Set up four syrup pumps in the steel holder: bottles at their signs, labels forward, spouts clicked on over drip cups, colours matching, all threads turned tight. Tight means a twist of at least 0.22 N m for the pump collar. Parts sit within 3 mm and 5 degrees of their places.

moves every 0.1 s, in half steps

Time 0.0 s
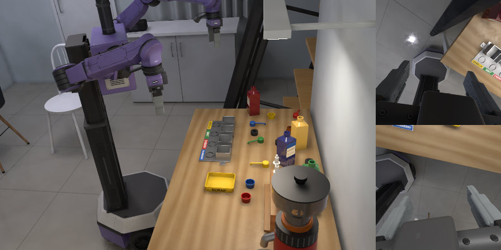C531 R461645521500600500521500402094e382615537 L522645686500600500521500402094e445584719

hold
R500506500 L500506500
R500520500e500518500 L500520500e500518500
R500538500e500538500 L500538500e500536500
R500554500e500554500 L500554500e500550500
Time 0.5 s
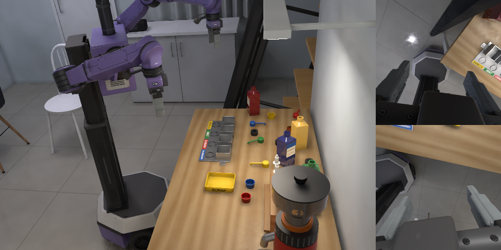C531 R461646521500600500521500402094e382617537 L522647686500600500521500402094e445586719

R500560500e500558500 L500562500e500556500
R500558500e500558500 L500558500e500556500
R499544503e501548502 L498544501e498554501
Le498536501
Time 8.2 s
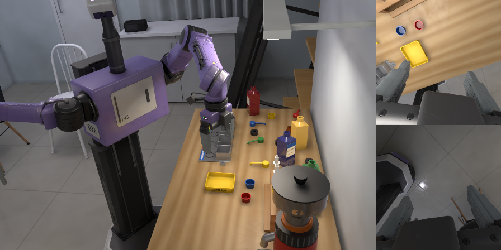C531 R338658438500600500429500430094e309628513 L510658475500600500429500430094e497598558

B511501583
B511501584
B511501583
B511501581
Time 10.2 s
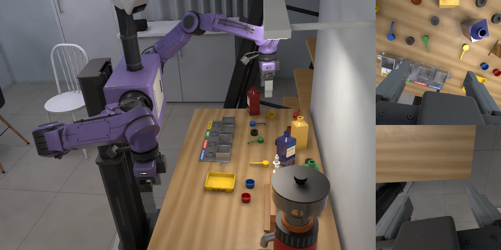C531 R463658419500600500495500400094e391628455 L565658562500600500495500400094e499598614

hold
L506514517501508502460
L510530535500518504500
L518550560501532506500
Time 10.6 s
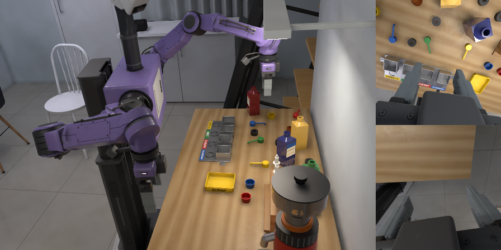C531 R463658419500600500495500400094e391628454 L565660564499600500491500400055e500598616

L527566578502544508500
L532578593503552510500
L533586600503558512500
L533588604505560511500
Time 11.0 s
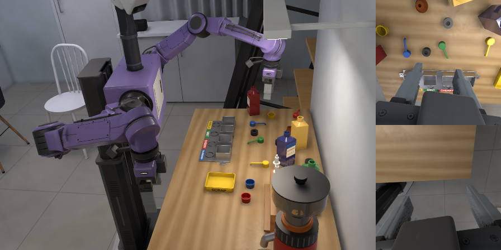C531 R463658419500600500495500400094e391628454 L571673580494600502462500408054e505603624

L533588604505560511500
L533588604507560510500e533556549
L534588606507560510500
L536588605509562509500
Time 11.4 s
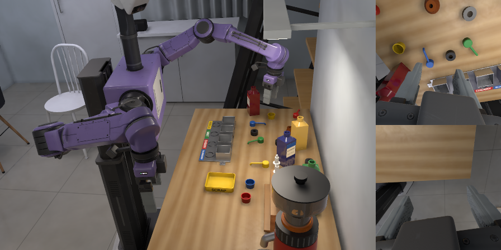C531 R463658419500600500495500400094e391628454 L576687596490599509433499425054e510612631

L536588607510562506500
L536588605510562506500
L535588603512560505500
L533590600512558505500
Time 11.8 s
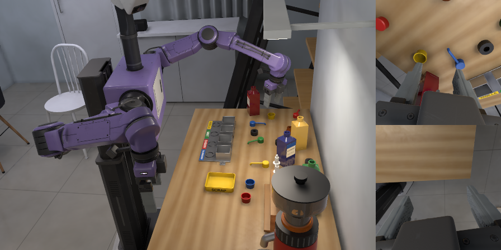C531 R463658419500600500495500400094e391628454 L582701613490598517412500452054e514621637

L529588592511556504500
L522578574510548502500
L516564550507538501500e506540517
L510540529504524500500
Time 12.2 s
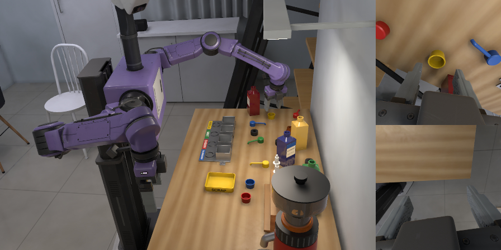C531 R463658419500600500495500400094e391628454 L585713624493597524403500474054e516629640

hold
L502506504502504499500
hold
hold
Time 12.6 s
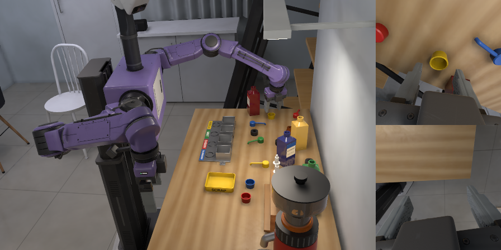C531 R463658419500600500495500400094e391628454 L585715626494597525402500479054e516631640

L500500500
L499510503
L497526508
L496540511500500500497
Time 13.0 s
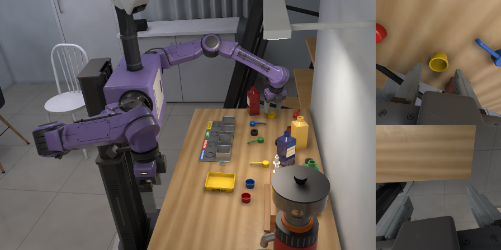C531 R463658419500600500495500400094e391628454 L585718626495597525402500479054e516632640

L497546512
L497542512500500500497
L498534510
L498522505500500500497
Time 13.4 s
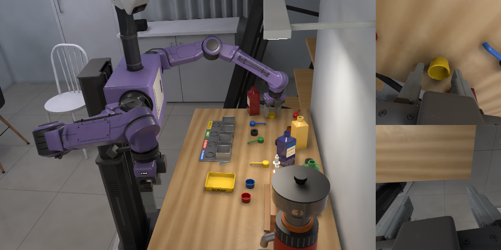C531 R463658419500600500495500400094e391628454 L585724628494597525402500479046e516635640

L499514503
L498508501500500500496
hold
hold
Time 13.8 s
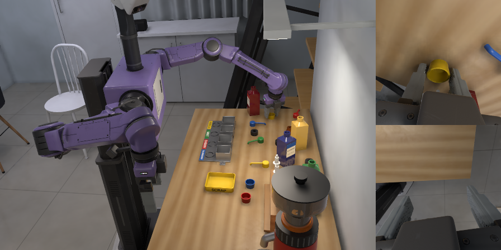C531 R463658419500600500495500400094e391628454 L585725628494597525402500479042e517636640

hold
L500498500500500500497
hold
L500500500500500500497
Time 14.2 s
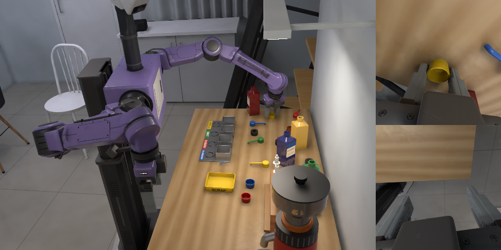C531 R463658419500600500495500400094e391628454 L585725628494597525402500479036e517636640

hold
L500500500500500500497
hold
L498490501500498500497
L493470499500496500500
L472450498500488500500
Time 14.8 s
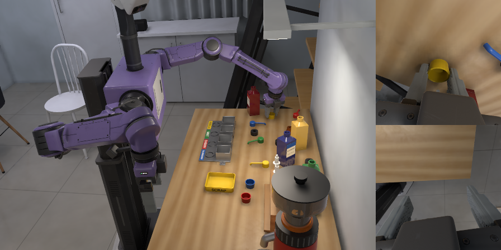C531 R463658419500600500495500400094e391628454 L584724628494597525402500478035e516635641

L442434495500474500500
L410430493500462500500e467406552
L386432489500454500500
L370442488500450500500
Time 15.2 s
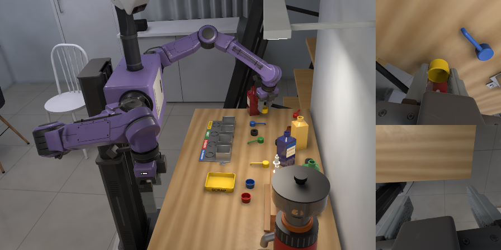C531 R463658419500600500495500400094e391628454 L573714627491597524407501462035e512621647

L360454486498448501500
L353468487499446503500e445420542
L348480485499446503500e445430538
L348490485499446503500e445438533
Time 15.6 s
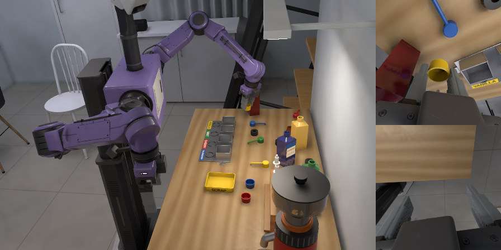C531 R463658419500600500495500400094e391628454 L551707624485597520422501438035e503607654

L347496483499446503500e446442526
L350504484499446503500e450450520
L352512483499446503500e455456513
L370528485499450503500e471472505
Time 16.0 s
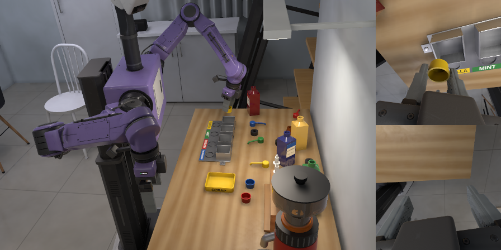C531 R463658419500600500495500400094e391628454 L527708622480597514443500418035e495598658

L402548490501456502500e494492496
L438564492501462502500
L469570495501468502500
L486560498499476503500
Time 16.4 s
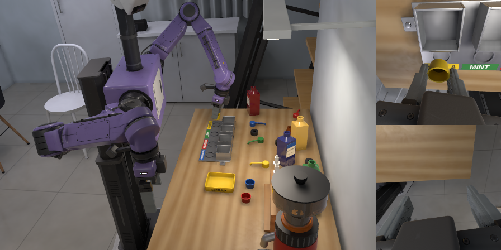C531 R463658419500600500495500400094e391628454 L514716620476597510463501407035e495598656

hold
L498518501
L500504500499498498500
hold
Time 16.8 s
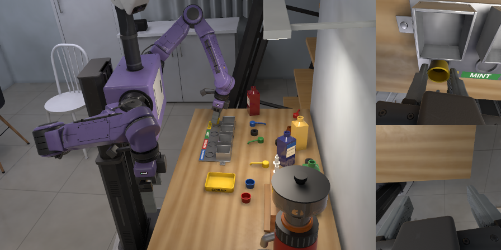C531 R463658419500600500495500400094e391628454 L514721620475597508469500405035e498600655

hold
hold
L500502500
L500506500
L499508498
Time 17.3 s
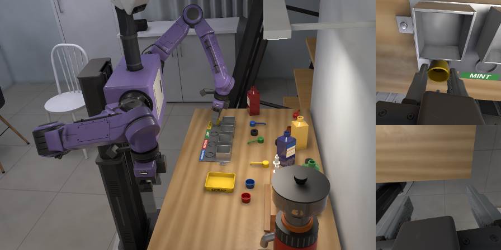C531 R463658419500600500495500400094e391628454 L514721620476597508469500405035e498600655

L502510499
L502512499
L500512500
L500512500
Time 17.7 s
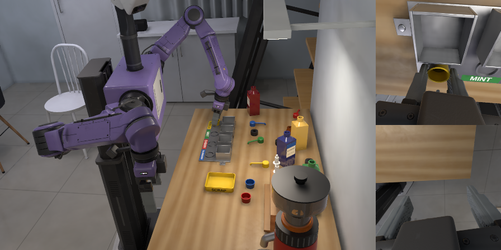C531 R463658419500600500495500400094e391628454 L514723620475597508469500405035e499601655

L500510500
hold
hold
hold
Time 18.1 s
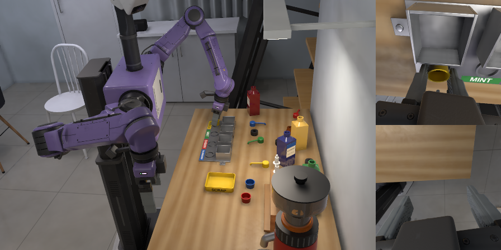C531 R463658419500600500495500400094e391628454 L513724619476597508469500405035e500602654

L501494502
L500486500
L500484500
hold
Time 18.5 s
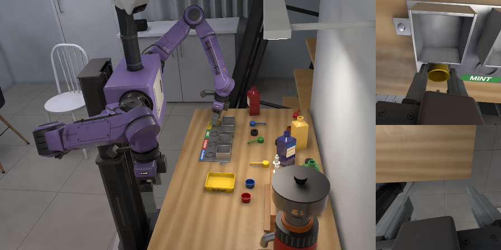C531 R463658419500600500495500400094e391628454 L514722620476597508469500405035e499601654

hold
hold
hold
L500500500498500510500
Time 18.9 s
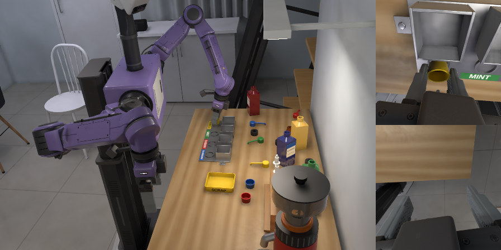C531 R463658419500600500495500400094e391628454 L514722619476597508469500405035e498600655

L500500500495500518500
L500500500493500521500
L500500500493500521500
L498504501
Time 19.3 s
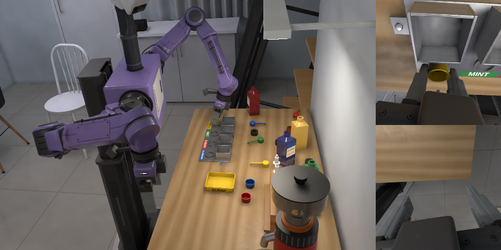C531 R463658419500600500495500400094e391628454 L514722619466594505469494405035e500604657

L500508500
L500510500
L500512500e505512506
L500512500e505512506
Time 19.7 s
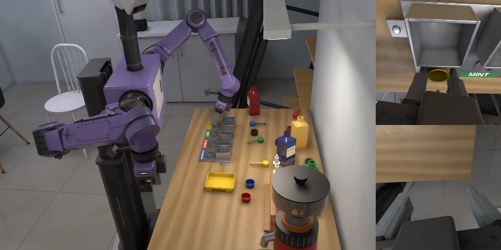C531 R463658419500600500495500400094e391628454 L514723619463593504469492405035e501606658

L500510500e504510505
Le503504501
L500504500
hold
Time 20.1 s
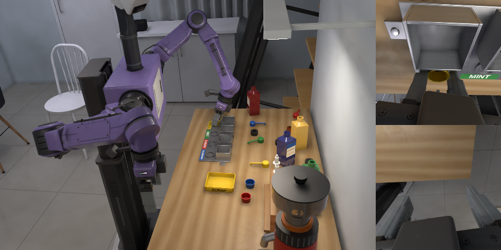C531 R463658419500600500495500400094e391628454 L513724619463593504469492405035e502608658

hold
L500504500498500501519
hold
hold
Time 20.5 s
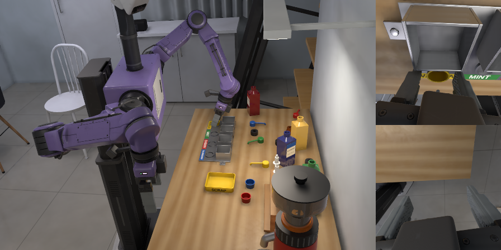C531 R463658419500600500495500400094e391628454 L513724619463593504469492405054e502608659

hold
R501502502500498500460 L500494500
R513510514500492500500 L509476500
R532524529500484500500 L521456501502500499500
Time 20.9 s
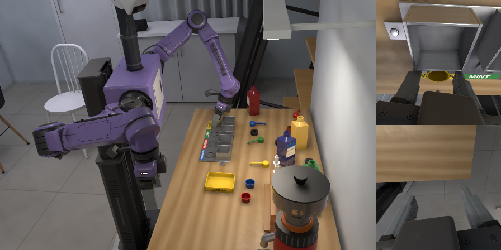C531 R464658419500600500496500400060e391628454 L514724619463593504469491405054e501607659

R553540550500470500500 L540432514502498495500
R572552565500458500500 L556416528502498495500
R581562576500450500500 L569404542503498492500
R589564581500446500500 L575398550502500490500e454468529
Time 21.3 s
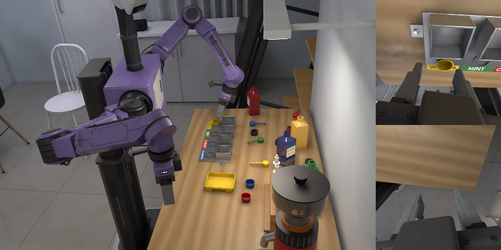C531 R473666428500600500516500401054e395632450 L521712623466594504470493405054e496601661

R590566585500444500500 L580396555502500490500
R590568585502442499500 L582394558502500490500
R590568585502442499500 L582394558502500490500
R590568585502442499500 L583394557504500489500
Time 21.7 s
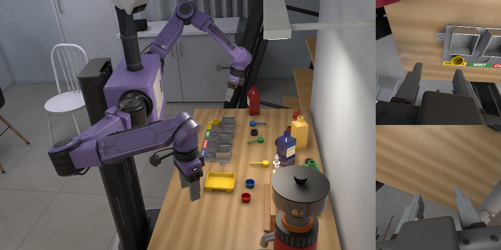C531 R488677442499600500546500411054e406638443 L534695632471596505470496405054e489597665

R592568584499442498500 L583396557504500489500e482486504
R592568584499442498500 L581400556504500489500
R592568584499442498500 L568412549502500490500
R590568585500442500500 L555430540
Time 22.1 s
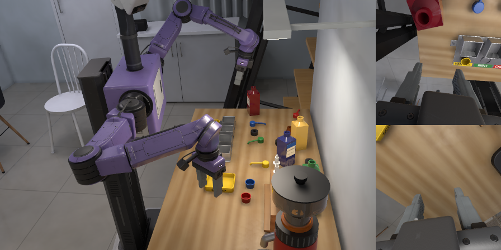C531 R503688455500600500572500430054e421641437 L547679641477597506470499405054e487595665

R590568585502442499500 L535456525
R589568583502442499500 L518476514501500497500
R591570582501442497500 L507492505
R589572583499444498500
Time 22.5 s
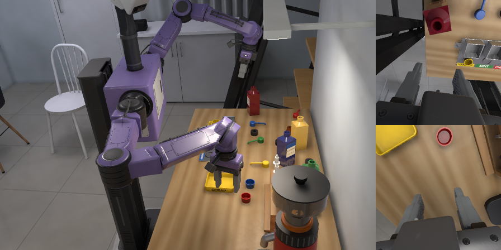C531 R517699469499600500590501457054e441643435 L551673644479598506470500405054e487594664

R586576581499444498500
R581576574500446500500
R563572556502454499500
R543562537502464499500
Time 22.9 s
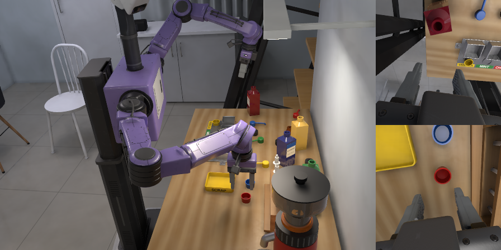C531 R530711481499600500599501486054e459647438 L552673644479598507470500405054e487594664

R522542518501478497500
hold
hold
hold
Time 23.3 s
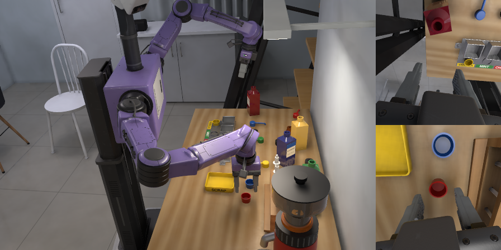C531 R532716484500600500600500495054e463648439 L552673644479598507470500405054e487594664

hold
R500518500
R500536500500500500497
R498550501
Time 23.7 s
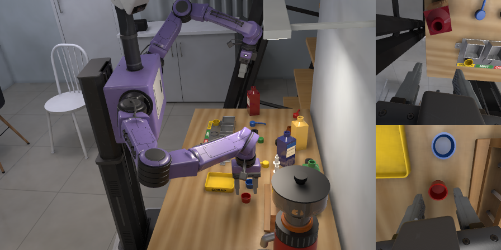C531 R533719484500600500600500495051e463649439 L552673644479598507470500405054e487594664

R500550500500500500497
R500540500
R500530500500500500497
R500518500
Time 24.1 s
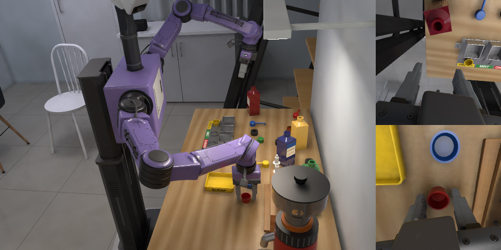C531 R533726484500600500600500495045e464650440 L552673644479598507470500405054e487594664

R500510500500500500497
hold
R500502500500500500497
R500500500
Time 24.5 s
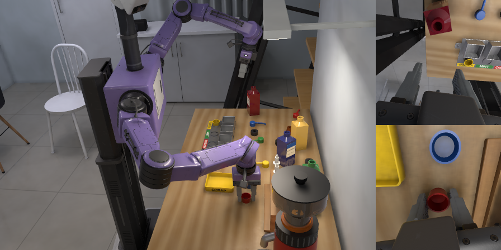C531 R533726484500600500600500495039e464651440 L552673644479598507470500405054e487594664

R500500500500500500497
hold
R500498500500500500497
Re495508498
R498496501500502500497
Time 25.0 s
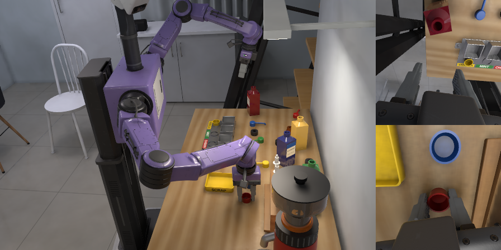C531 R533726484500600500600500495035e464651440 L552673644479598507470500405054e487594664

R496480506500504500500
R495462518500510500500
R490446547499522498500
R480440579500536500500
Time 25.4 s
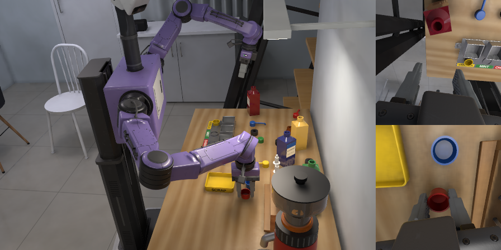C531 R532722486500600500600500490035e464650440 L552673644479598507470500405054e487595664

R472440607500548500500
R468442622500556500500
R464450631500560500500e564488531
R462460636500562500500e576490541
